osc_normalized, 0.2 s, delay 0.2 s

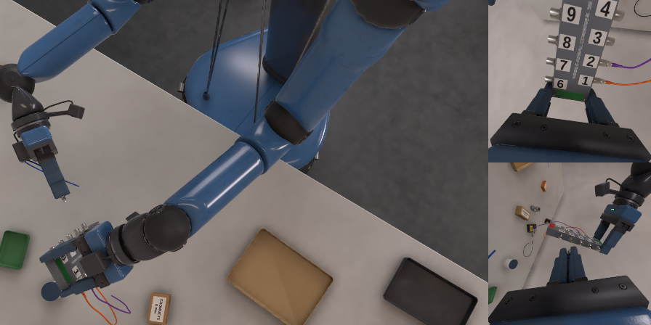R 615 -65 327, 47 86 -19, -13 28 95, 7. L 712 54 404, 82 -48 -32, 40 87 -28, 60. Base. Camera 461 270 1326, -11 -9 -99, -62 78 0

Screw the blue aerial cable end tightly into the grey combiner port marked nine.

[0.035, 0.075, -0.017, 0.006, 0.007, -0.002, 1.00, -0.006, -0.015, -0.001, 0.009, -0.003, -0.011, -0.06, 0.000, 0.000, 0.000]
